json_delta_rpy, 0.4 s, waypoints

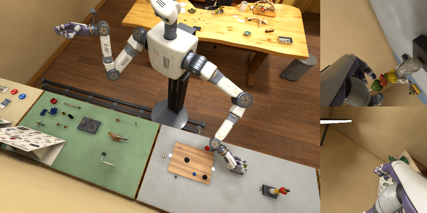R 451 -447 623, 99 3 11, 2 -100 2, 96, tips 15 -12 123, 21 106 124, 4 106 125, -13 107 122, -28 104 102. L 296 769 124, -48 87 -13, -88 -48 2, 20, tips 15 -22 124, 15 -71 126, 6 -44 74, -10 -41 65, -21 -39 59. Base. Camera 736 475 1186, -38 -32 -87, -61 79 -2

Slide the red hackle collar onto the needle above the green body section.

{"right": {"position": {"x": 0.3, "y": -0.1, "z": -0.4}}, "left": {"position": {"x": 1.9, "y": -4.0, "z": 21.6}, "grip": 0.20, "thumb": {"thumb_x": -0.2, "thumb_y": -0.1, "thumb_z": 0.0}, "index": {"index_x": -0.1, "index_y": -0.6, "index_z": -0.1}, "middle": {"middle_x": -0.1, "middle_y": 0.1, "middle_z": 0.6}, "ring": {"ring_x": 0.0, "ring_y": 0.8, "ring_z": 0.0}, "little": {"little_x": 0.2, "little_y": -0.1, "little_z": 0.1}}, "base": {"forward": 0.3, "left": -0.8, "turn_left": 0.0}}
